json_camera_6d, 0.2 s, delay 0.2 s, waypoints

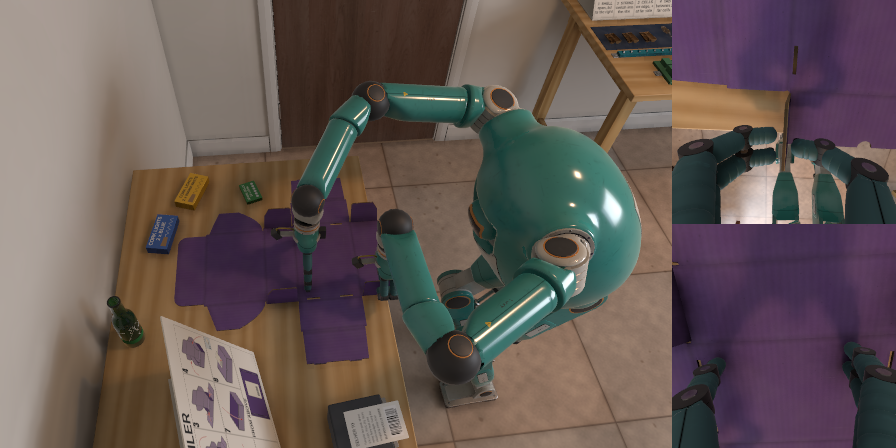R -77 95 1389, -6 62 78, -11 -78 61, 126, tips 0 -74 146, 12 73 147, -12 73 147. L 113 149 1317, -4 62 78, -11 -78 61, 13, tips 0 15 129, 12 -15 130, -12 -15 130. Base. Camera 1172, 3 -62 -79
{"right": {"position": [-0.077, 0.095, 1.389], "rotation": [-0.991, 0.050, -0.122, -0.115, -0.783, 0.611], "gripper": 0.126, "thumb": [0.000, -0.074, 0.146], "index": [0.012, 0.073, 0.147], "middle": [-0.012, 0.073, 0.147]}, "left": {"position": [0.113, 0.149, 1.317], "rotation": [-0.993, 0.066, -0.102, -0.115, -0.782, 0.613], "gripper": 0.013, "thumb": [0.000, 0.015, 0.129], "index": [0.012, -0.015, 0.130], "middle": [-0.012, -0.015, 0.130]}, "base": [0.000, 0.000, 0.000]}

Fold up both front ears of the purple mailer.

{"right": {"position": [-0.077, 0.103, 1.400], "rotation": [-0.991, 0.047, -0.124, -0.114, -0.782, 0.613], "gripper": 0.126, "thumb": [0.000, -0.073, 0.146], "index": [0.012, 0.073, 0.147], "middle": [-0.012, 0.073, 0.146]}, "left": {"position": [0.111, 0.149, 1.315], "rotation": [-0.993, 0.065, -0.102, -0.115, -0.782, 0.612], "gripper": 0.002, "thumb": [0.000, 0.011, 0.130], "index": [0.012, -0.008, 0.131], "middle": [-0.012, -0.008, 0.131]}, "base": [0.000, 0.000, -0.001]}
